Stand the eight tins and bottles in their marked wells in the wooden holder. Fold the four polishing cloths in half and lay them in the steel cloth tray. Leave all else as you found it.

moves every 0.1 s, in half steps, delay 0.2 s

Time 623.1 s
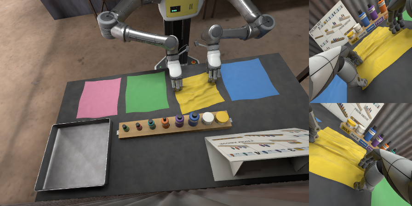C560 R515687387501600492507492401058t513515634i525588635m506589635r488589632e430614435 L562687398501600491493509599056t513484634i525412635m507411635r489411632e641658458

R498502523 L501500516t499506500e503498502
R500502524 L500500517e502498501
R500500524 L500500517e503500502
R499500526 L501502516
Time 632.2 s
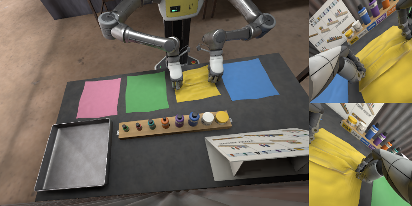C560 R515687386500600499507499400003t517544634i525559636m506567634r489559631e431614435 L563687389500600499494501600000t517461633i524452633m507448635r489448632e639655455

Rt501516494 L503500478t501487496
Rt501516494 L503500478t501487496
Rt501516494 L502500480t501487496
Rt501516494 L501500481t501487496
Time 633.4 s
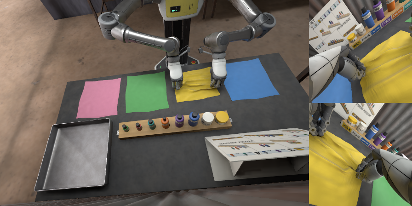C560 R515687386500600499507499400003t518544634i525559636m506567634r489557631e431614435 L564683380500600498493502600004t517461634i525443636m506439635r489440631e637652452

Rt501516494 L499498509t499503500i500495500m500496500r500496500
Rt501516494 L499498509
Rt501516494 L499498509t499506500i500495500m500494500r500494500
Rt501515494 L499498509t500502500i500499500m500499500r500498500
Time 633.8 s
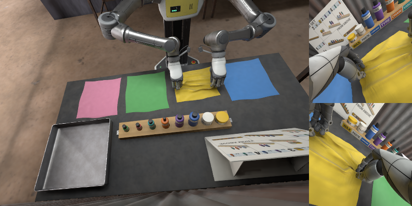C560 R515687386500600499507499400003t518544634i525559636m506567634r489557631e431614435 L563683382500600498493502600012t516463634i525435635m507435635r489435631e637652452

Rt501515494 L499498509t499504500i500496500m500497500r500496500
Rt501516494 L499496509i500498500
Rt501516494 L497496508t499506500i500494500m500494500r500494500
Rt501515494 L497498508498498499500t500502500i500498500m500498500r500498500
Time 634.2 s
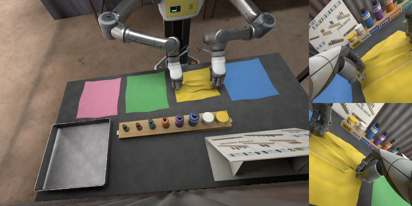C560 R515687386500600499507499400003t518544634i525559636m506567634r489557631e431614435 L563683383500600498493502600021t516468634i525431635m507431635r489430631e637652453

Rt501515494 L499498509t499504500i500496500m500496500r500496500
Rt501515494 L499498509500500500500t500502500i500498500m500498500r500498500
Rt501516494 L500498507t499505500i500495500m500495500r500495500e503494500
Rt501516494 L499498509t500502500i500498500m500498500r500498500
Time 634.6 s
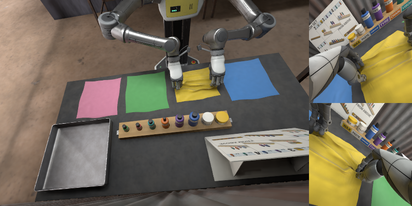C560 R515687386500600499507499400003t518544634i525559636m506567634r489557631e431614435 L563683385500600497493503600029t515472634i525426635m507427635r489426631e638652453

Rt501515494 L499498509t499504500i500496500m500496500r500496500
Rt501515494 L500498507t499506500i500494500m500494500r500494500
Rt501515494 L498498506t498510500i500491500m500490500r500491500
Rt501516494 Lt498511499i500489500m500489500r500489500
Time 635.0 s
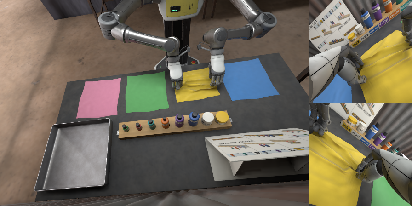C560 R515687386500600499507499400003t518544634i525559636m506567634r489557631e431614435 L563683386500600498493502600038t514476634i525422635m507422635r489421631e638652453

Rt501516494 Lt498511499i500489500m500489500r500489500
Rt501515494 Lt498511500i500489500m500489500r500489500
Rt501515494 Lt498509500i500491500m500491500r500491500
Rt501515494
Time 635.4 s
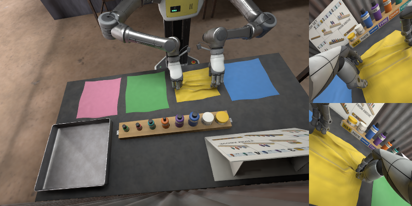C560 R515687386500600499507499400003t518544634i525559636m506567634r489557631e431614435 L562683386500600498493502600061t512487634i525410635m507410635r489410631e638652453

Rt501516494
Rt501516494
Rt501516494 Lt501497500i500502500m500503500r500502500
Rt501515494 Lt501495500i500505500m500505500r500505500
Rt501515494 Lt501493500i500507500m500507500r500507500
Rt501516494 L502500501498500499500
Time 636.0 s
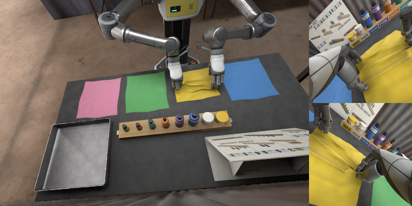C560 R515687386500600499507499400003t518544634i525559636m506567634r489557631e431614435 L562683386500600498493502600078t511496634i525402635m507402635r488401631e638652453

Rt501516494 Lt501494500i500506500m500506500r500506500
Rt501516494 L502500501t501492500i500507500m500508500r500507500
Rt501515494 L500500500t502490500i500510500m500510500r500510500
Rt501515494 L500502500497502500500t501496500i500505500m500505500r500505500
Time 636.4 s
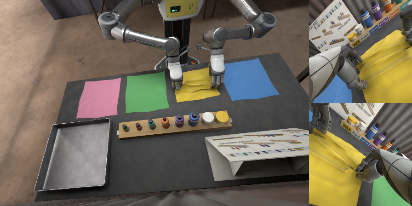C560 R515687386500600499507499400003t518544634i525559636m506567634r489557631e431614435 L563683386501600497493503600063t512489634i525409635m507409635r489409631e638652453

Rt501516494 L502504501t500497500i500505500m500504500r500505500
Rt501516494 L502504501t500501500i500501500m499500500
Rt501516494 L500506500t500495500i499504500m500502500
Rt501515494 L499510502t500499500i500501500
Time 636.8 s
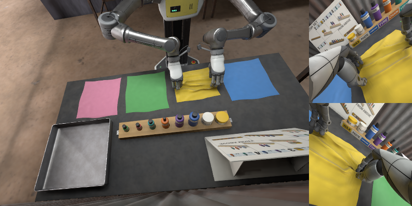C560 R515687386500600499507499400003t518544634i525559636m506567634r489557631e431614435 L563684386500600496494504600047t513481634i525418635m507418635r489417631e639653454

Rt501515494 L500510503t500498500i500502500m500501500r500502500
Rt501516494 L500508503i500499500r500501500
Rt501516494 L499508502r500499500
Rt501516494 L499508502r500499500
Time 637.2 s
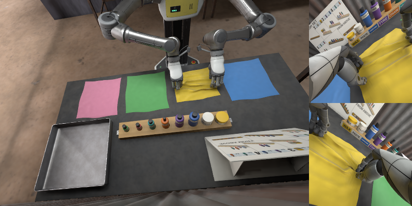C560 R515687386500600499507499400003t518544634i525559636m506567634r489557631e431614435 L563686386500600496494504600043t514479634i525421635m507420635r489419631e639654455

Rt501515494 L499506502
Rt501515494
Rt501516494 L499502502
Rt501516494
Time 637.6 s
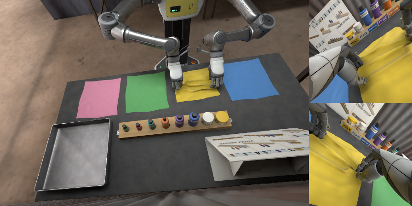C560 R515687386500600499507499400003t518544634i525559636m506567634r489557631e431614435 L563687386500600496494504600043t514479634i525420636m506420635r489419631e639655455

Rt501515494
Rt501515494
Rt501515494
Rt501516494 Lt500498500i500503500m500502500r500503500
Rt501516494 Lt501496500i500505500m500505500r500505500
Rt501515494 Li500505500r500505500
Rt501515494 Li500505500m500505500r500505500
Rt501515494 Lt501496500i500505500m500505500r500505500
Rt501515494 Lt501495500i500505500m500505500r500505500
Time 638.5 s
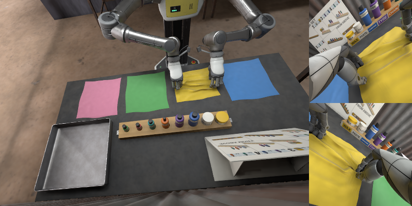C560 R515687386500600499507499400003t518544634i525559636m506567634r489557631e431614435 L563687386500600496494504600038t514478634i525424636m506424635r489424631e639655455

Rt501515494 Li500505500m500505500r500505500
Rt501515494 Lt501494500i500505500m500505500r500505500
Rt501515494 Lt501493500i500506500m500505500r500505500
Rt501515494 Lt500497500i500506500m500505500r500505500
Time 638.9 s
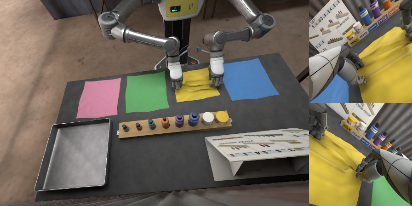C560 R515687386500600499507499400003t518544634i525559636m506567634r489557631e431614435 L563687386500600496494504600031t514477634i525430636m506430635r489430631e639655455

Rt501515494 L500504500i500506500m500505500r500505500
Rt501515494 Li500506500m500505500r500505500
Rt501515494 Li500506500m500505500r500506500
Rt501515494 Li500506499m500505500r500506500
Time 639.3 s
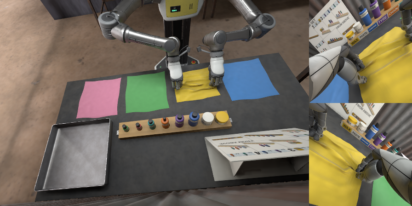C560 R515687386500600499507499400003t518544634i525559636m506567634r489557631e431614435 L563687386500600496494504600025t514477635i525437636m506436635r489436632e639655455

Rt501515494 Li500507499m500505500r500506500
Rt501515494 Li500506499m500505500r500506500
Rt501515494 Lm500505500r500505500
Rt501515494 Lm500505499
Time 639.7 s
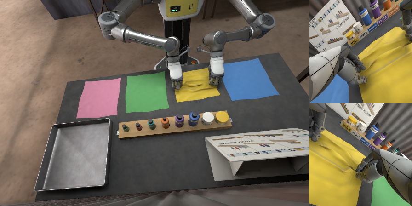C560 R515687386500600499507499400003t518544634i525559636m506567634r489557631e431614435 L563687386500600496494504600018t514477635i525445635m506442636r489443632e639655455

Rt501515494 Lt502488499m500501499
Rt501516494 Lt502481497i499505498m500502498
Rt501516494 Lt503475495i498508497m500504498
Rt501515494 Lt502477494i497508497m500505498
